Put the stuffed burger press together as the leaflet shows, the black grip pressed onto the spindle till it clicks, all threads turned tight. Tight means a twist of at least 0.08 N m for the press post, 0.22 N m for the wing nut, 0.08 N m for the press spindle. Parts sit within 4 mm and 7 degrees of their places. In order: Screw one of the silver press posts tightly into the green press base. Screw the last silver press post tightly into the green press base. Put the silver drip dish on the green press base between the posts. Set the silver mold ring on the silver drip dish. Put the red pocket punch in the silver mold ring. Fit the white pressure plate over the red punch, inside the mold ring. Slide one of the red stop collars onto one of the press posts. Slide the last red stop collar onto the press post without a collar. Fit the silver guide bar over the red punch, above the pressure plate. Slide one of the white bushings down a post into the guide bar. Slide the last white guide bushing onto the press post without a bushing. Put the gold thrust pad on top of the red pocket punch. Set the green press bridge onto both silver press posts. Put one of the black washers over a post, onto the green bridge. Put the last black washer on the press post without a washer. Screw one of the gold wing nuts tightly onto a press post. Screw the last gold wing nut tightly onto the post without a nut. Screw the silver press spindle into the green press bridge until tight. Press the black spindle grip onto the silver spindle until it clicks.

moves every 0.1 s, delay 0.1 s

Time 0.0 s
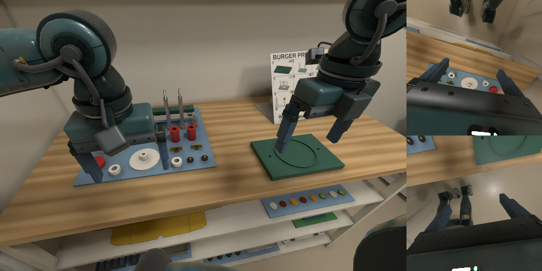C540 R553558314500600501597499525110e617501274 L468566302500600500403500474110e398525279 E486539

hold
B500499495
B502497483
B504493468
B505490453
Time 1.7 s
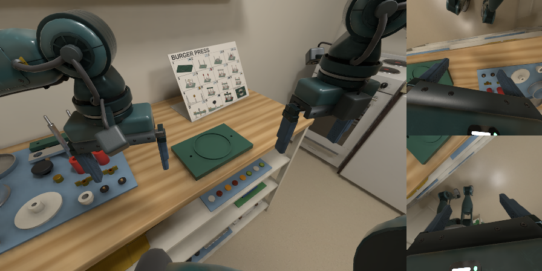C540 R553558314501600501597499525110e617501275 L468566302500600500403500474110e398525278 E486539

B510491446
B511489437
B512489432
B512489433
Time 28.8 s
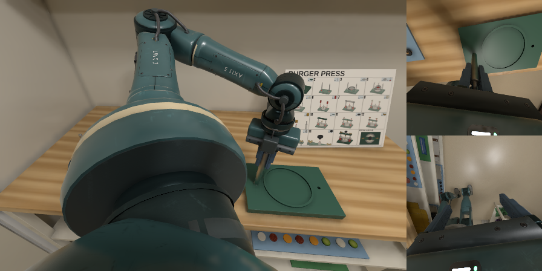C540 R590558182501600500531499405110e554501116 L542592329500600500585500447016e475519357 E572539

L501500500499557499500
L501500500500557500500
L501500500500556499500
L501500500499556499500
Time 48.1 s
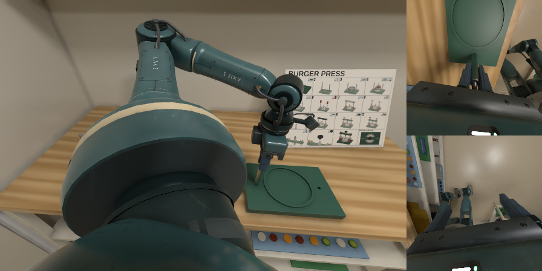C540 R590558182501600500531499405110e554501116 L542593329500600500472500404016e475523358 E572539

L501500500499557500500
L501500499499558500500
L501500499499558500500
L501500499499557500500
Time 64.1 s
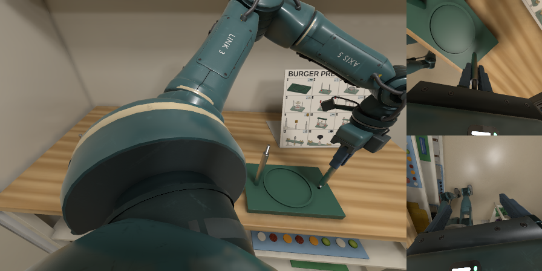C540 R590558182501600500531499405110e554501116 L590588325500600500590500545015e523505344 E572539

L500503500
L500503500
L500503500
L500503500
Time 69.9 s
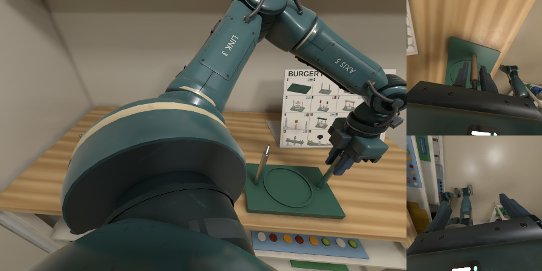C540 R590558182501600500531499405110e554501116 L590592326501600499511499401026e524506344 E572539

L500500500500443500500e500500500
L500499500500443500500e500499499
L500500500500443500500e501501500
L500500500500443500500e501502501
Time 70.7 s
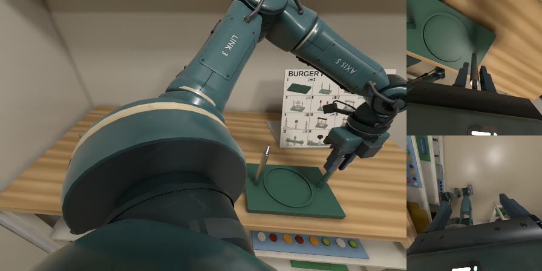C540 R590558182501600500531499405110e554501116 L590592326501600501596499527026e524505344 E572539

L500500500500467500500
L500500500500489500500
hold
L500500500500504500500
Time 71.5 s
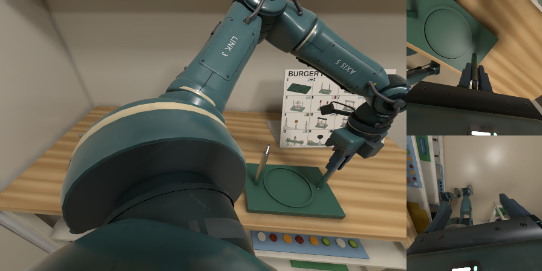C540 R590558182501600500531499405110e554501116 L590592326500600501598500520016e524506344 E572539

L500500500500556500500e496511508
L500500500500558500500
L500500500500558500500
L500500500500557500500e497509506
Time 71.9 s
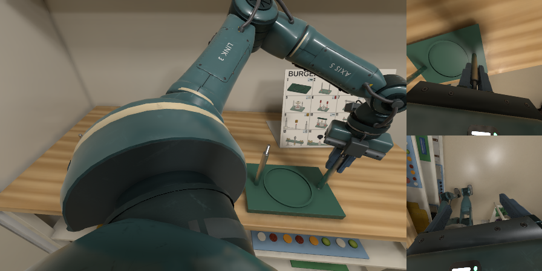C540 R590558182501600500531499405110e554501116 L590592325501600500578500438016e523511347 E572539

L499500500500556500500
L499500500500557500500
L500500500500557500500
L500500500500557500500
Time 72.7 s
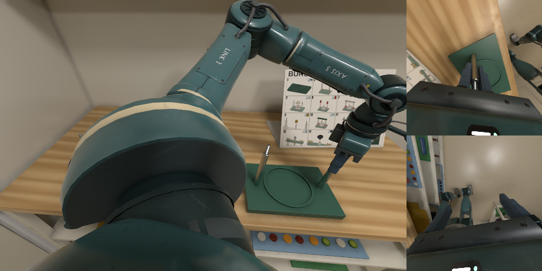C540 R590558182501600500531499405110e554501116 L590592325500600499426500433016e522515349 E572539

L500500500500558500500e501499499
L500500500500558500500
L500500500500557500500
L500500500500557500500e501498499
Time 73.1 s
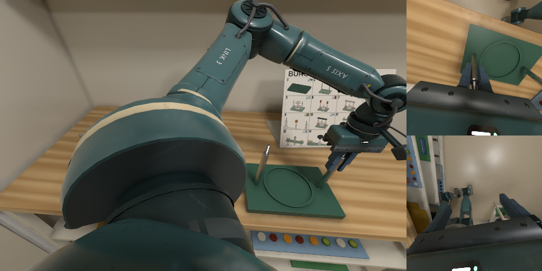C540 R590558182501600500531499405110e554501116 L590592325500600499401500514016e522515349 E572539

L500500500500556500500
L500500500500556500500
L500500500500557500500e501498498
L500500500500554500500
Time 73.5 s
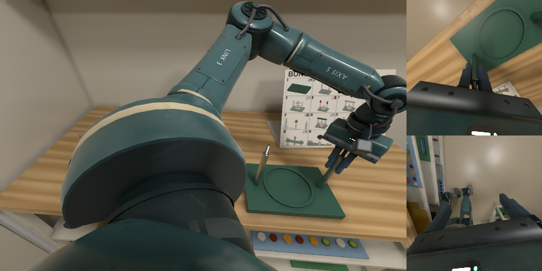C540 R590558182501600500531499405110e554501116 L590592325499600500447500585016e522515349 E572539

L500500500500533500500
L500500500500511500500
hold
hold
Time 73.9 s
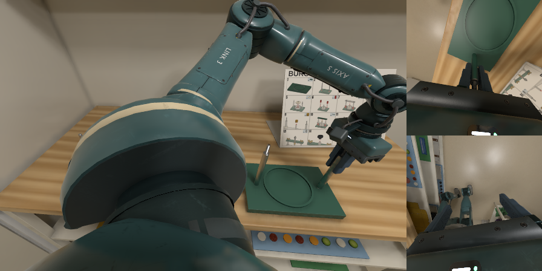C540 R590558182501600500531499405110e554501116 L590592325499600500484500599016e522514349 E572539

L500500500500500500510
L500500500500496500500
L500500500500476500500
L500500500500454500500
L500500500500445500500
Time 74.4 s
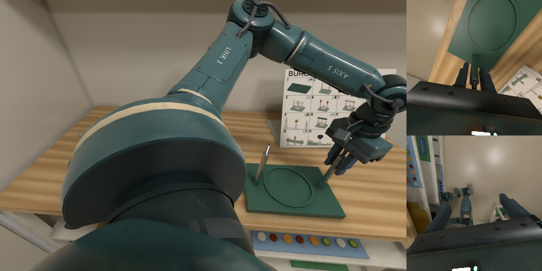C540 R590558182501600500531499405110e554501116 L590592325500600500469500595026e523514349 E572539

L500500500500443500500e502493496
L500500500500443500500
L500500500500443500500
L500500500500442500500
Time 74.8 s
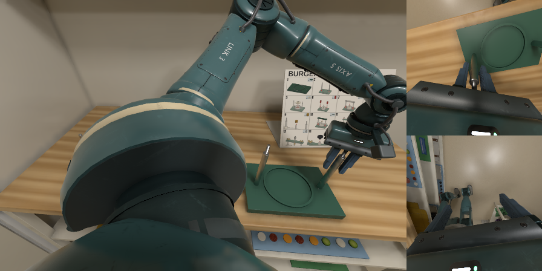C540 R590558182501600500531499405110e554501116 L590592326500600499408500539026e523510347 E572539

L500500500500443500500
L500499500500444500500e501493495
L499500500500442500500e499499500
L499500500500443500500e500499500
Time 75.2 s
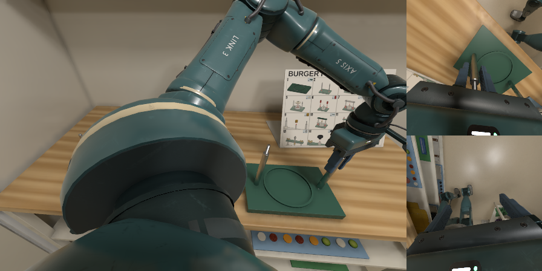C540 R590558182501600500531499405110e554501116 L590592326500600499411500454026e524506344 E572539

L500500500500444500500e500500500
L500500500500443500500e500502501
L500500500500442500500e500501501
L500500500500443500500e500500500
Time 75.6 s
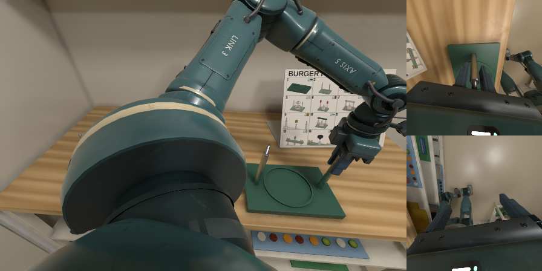C540 R590558182501600500531499405110e554501116 L590592326501600500477500403026e524506344 E572539

L500500500500443500500e500499499
L500500500500443500500e500499499
L500500500500443500500e501499499
L500500500500443500500e500502501
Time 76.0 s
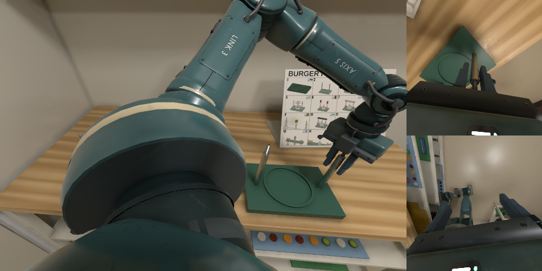C540 R590558182501600500531499405110e554501116 L590592326501600500560499420026e524505344 E572539

L500500500500443500500e501500500
L500500500500443500500e501501500
L501500500500443500500e501499499
L500500500500442500500e501501500
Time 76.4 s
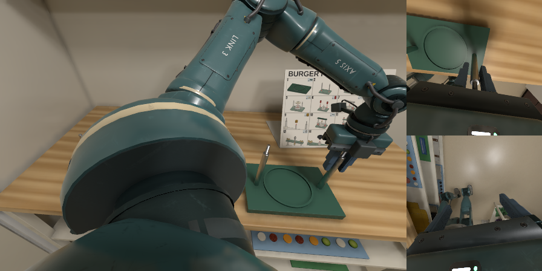C540 R590558182501600500531499405110e554501116 L590592326501600501600499494026e524506344 E572539

L500500500500447500475
L500501500500468500500e501499499
L500499500500489500500
hold
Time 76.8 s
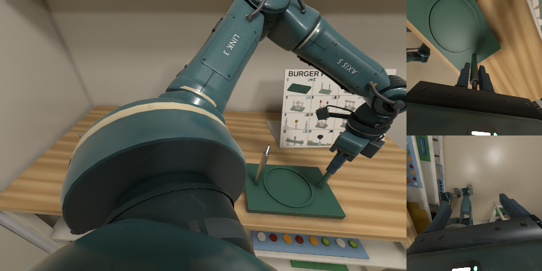C540 R590558182501600500531499405110e554501116 L590592326500600501579499561016e524505343 E572539

L500500500500504500500
L500500500500524500500
L500500500500546500500
L500500500500555500500e496511508
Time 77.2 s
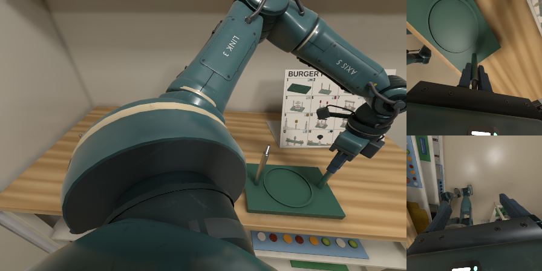C540 R590558182501600500531499405110e554501116 L590592326500600501587500550016e524506344 E572539

L500500501500556500500
L499500501500557500500
L500500500500557500500e496510507
L500500500500557500500
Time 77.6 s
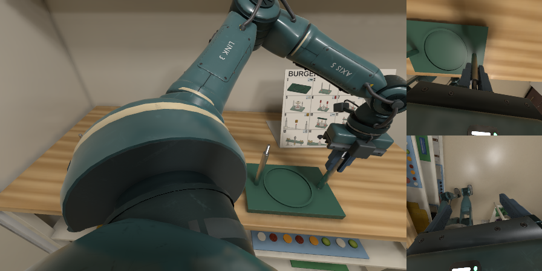C540 R590558182501600500531499405110e554501116 L590592326501600500594500467015e523510347 E572539

L500500500500558500500
L500500500500557500500e498509505
L500500500500556500500e499506503
L500500500499557500500
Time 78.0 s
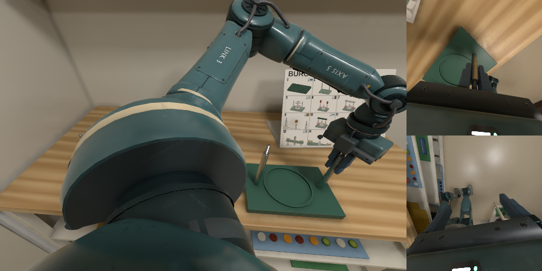C540 R590558182501600500531499405110e554501116 L590592325501600500535500406015e522514349 E572539

L500500500500558500500
L500500500500557500500e501497498
L500500500500557500500
L500500500500557500500
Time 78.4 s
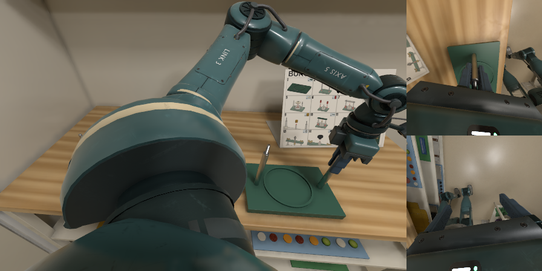C540 R590558182501600500531499405110e554501116 L590592325501600499451500413015e522514349 E572539

L500500500500557500500e501498499
L500500500500557500500
L500500500500557500500
L500500500500557500500e501499499
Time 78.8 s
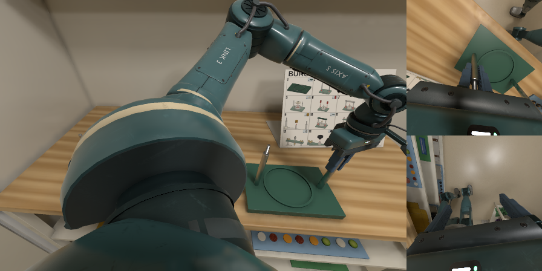C540 R590558182501600500531499405110e554501116 L590592326500600499402500481015e522514349 E572539

L500500500500557500500
L500500499500558500500
L500500499500558500500e501499499
L500500500500557500500
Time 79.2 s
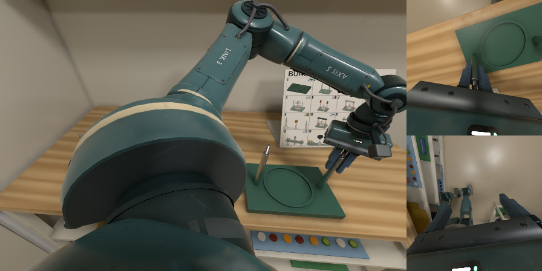C540 R590558182501600500531499405110e554501116 L590592325500600500423500563015e522515349 E572539

L499500500500553500500
L499500500500533500500
L499500500500511500500
hold
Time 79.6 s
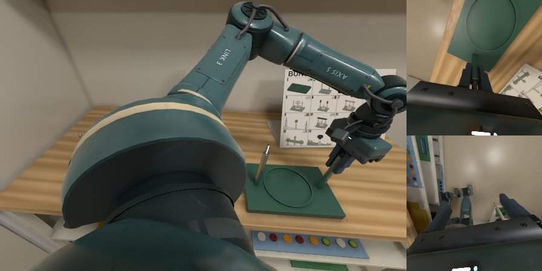C540 R590558182501600500531499405110e554501116 L590592325499600500483500599015e522515349 E572539

hold
L499500500500500500511
L499500500500496500500
L500500500500475500500
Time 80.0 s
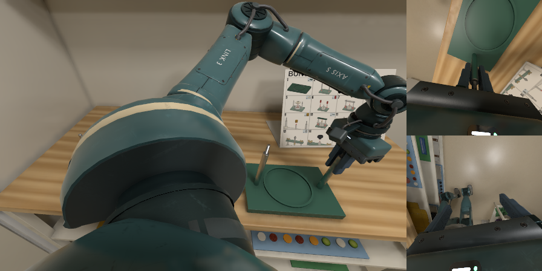C540 R590558182501600500531499405110e554501116 L590592325499600500484500599022e522515349 E572539

L500500500500454500500
L501500500500445500500
L500500500500443500500
L500500500500443500500e501493496
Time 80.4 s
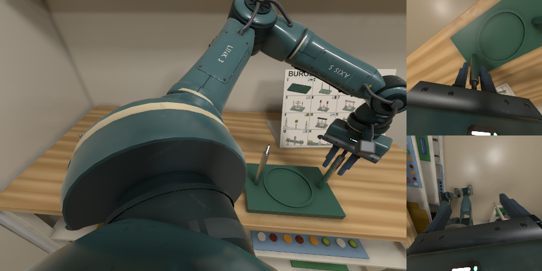C540 R590558182501600500531499405110e554501116 L590592326499600499425500566026e523512348 E572539

L500500500500444500500
L501500500500443500500
L500500500500442500500
L500499500500444500500e501491495
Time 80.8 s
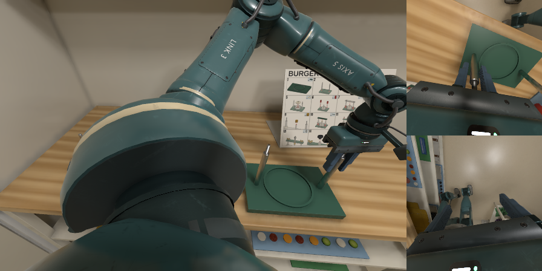C540 R590558182501600500531499405110e554501116 L590592326500600499401500485026e524508346 E572539

L500500500500444500500e501495497
L500500500500443500500e500498499
L500500500500443500500e500498499
L500500500500443500500e500500500
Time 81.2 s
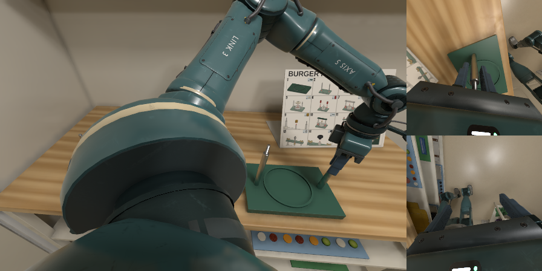C540 R590558182501600500531499405110e554501116 L590592326500600499448500415026e524506344 E572539

L500500500500444500500e499502501
L499500500500443500500e500500500
L500500500500443500500e500500500
L500500500500442500500e501499499
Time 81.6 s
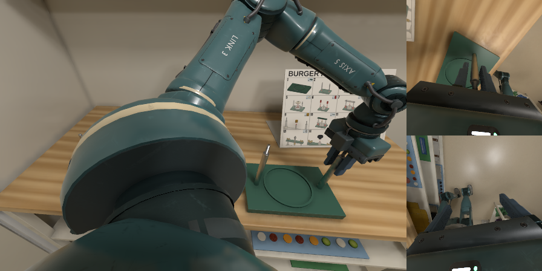C540 R590558182501600500531499405110e554501116 L590592326501600500531499405026e524506344 E572539

L500500500500442500500e500502501
L500500500500443500500
L500501500500444500500e501501500
L501499500500444500500
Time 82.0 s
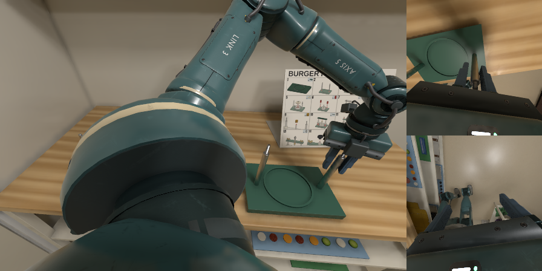C540 R590558182501600500531499405110e554501116 L590592326501600500593499463026e524505343 E572539

L500500500500443500500e501501500
L500500500500443500500e501501500
L499501500499447500474
L500499500500467500500
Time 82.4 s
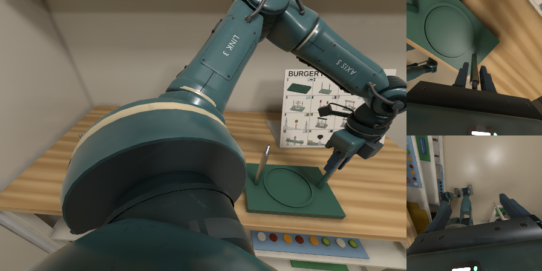C540 R590558182501600500531499405110e554501116 L590592326500600501588499547026e524505343 E572539

L500499500500489500500
hold
L500500500500504500500
L500500500500525500500
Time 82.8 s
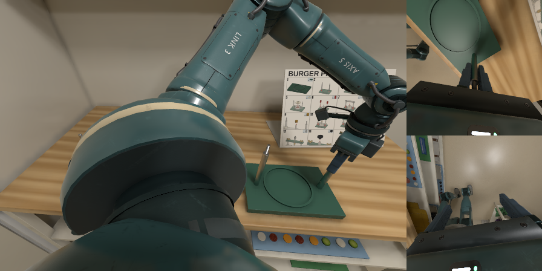C540 R590558182501600500531499405110e554501116 L590592326500600500578500562016e525504342 E572539

L500500500500546500500e496511509
L500500500500555500500
L500500500500557500500
L500500500500556500500e497511508
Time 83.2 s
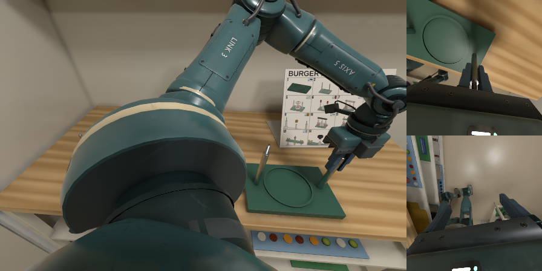C540 R590558182501600500531499405110e554501116 L590592326500600500600500499015e524507345 E572539

L499500500500557500500
L499500500500556500500
L499500500500557500500e497510506
L499500500500558500500
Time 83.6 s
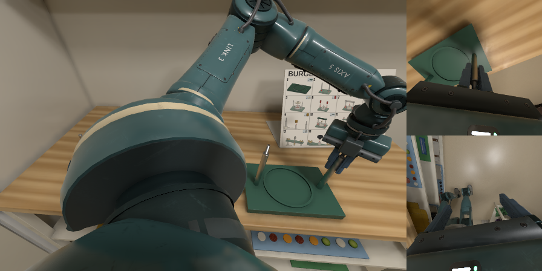C540 R590558182501600500531499405110e554501116 L590592326501600500564500423015e523511348 E572539

L499500500500557500500
L499500500500556500500
L499500500499557500500
L499500500500557500500
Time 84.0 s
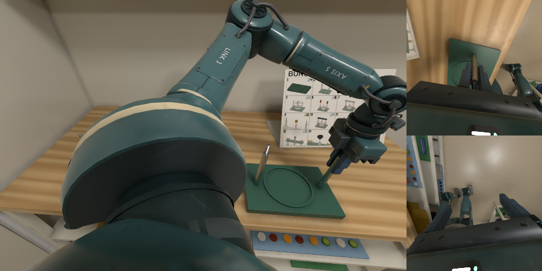C540 R590558182501600500531499405110e554501116 L590592325501600500482500402015e522514349 E572539

L499500500500557500500e501496498
L499500500499557500500
L499500500500557500500
L499500500500556500500e501500499
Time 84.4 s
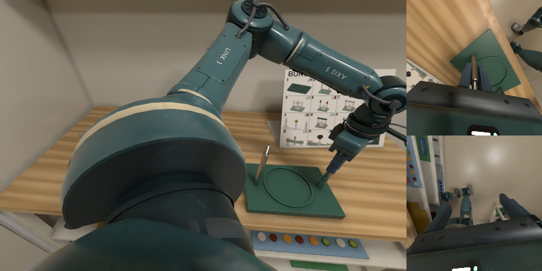C540 R590558182501600500531499405110e554501116 L590593325500600499413500451015e522514349 E572539

L500500500500557501500
L500500500500558500500
L499500500500557500500e501498499
L500500500500557500500
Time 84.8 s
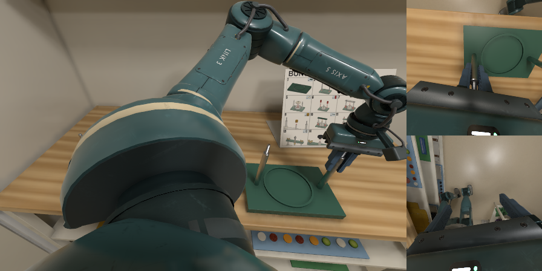C540 R590558182501600500531499405110e554501116 L590592325500600499406500535015e522515349 E572539

L500500500500557500500
L500500500500558500500
L500500500500552500500e501497498
L500500500500533500500
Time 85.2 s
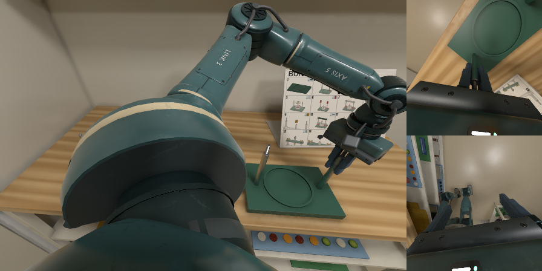C540 R590558182501600500531499405110e554501116 L590593325500600500466500594015e522515349 E572539

hold
hold
L500500500500500500500
hold
L500500500500500500511
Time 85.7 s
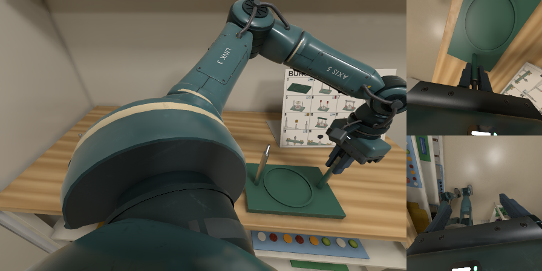C540 R590558182501600500531499405110e554501116 L590592325500600500484500599015e523514349 E572539

hold
L500500500500496500500
L500500500500476500500
L500500500500454500500
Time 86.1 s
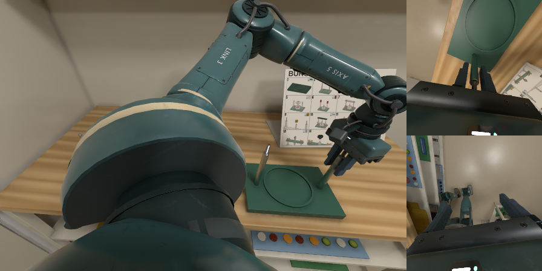C540 R590558182501600500531499405110e554501116 L590592325500600500482500598026e523514349 E572539

L500500500500445500500
L500500500500444500500
L500500500500442501500e502493496
L500500500500443500500
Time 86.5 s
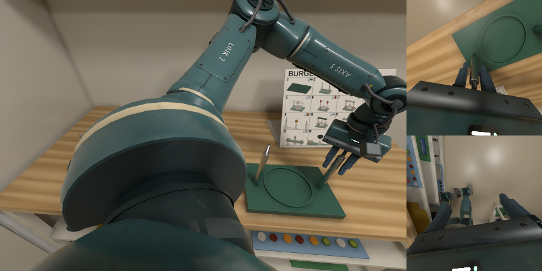C540 R590558182501600500531499405110e554501116 L590593326500600500418500558026e523510347 E572539

L500500500500443500500
L500500500500444500500
L500500500500443500500e501494496
L500500500500442500500e499498499
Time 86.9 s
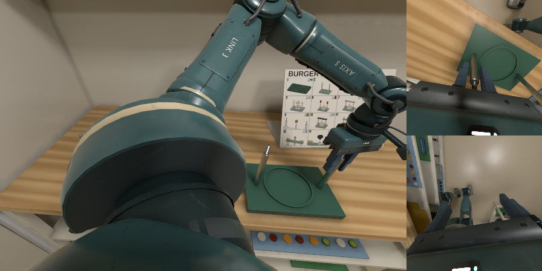C540 R590558182501600500531499405110e554501116 L590593326500600499403500475026e524506344 E572539

L500500500500444500500e499499500
L500500500500443500500e499499500
L500500500500442500500e499502502
L500500500500443500500e500500500
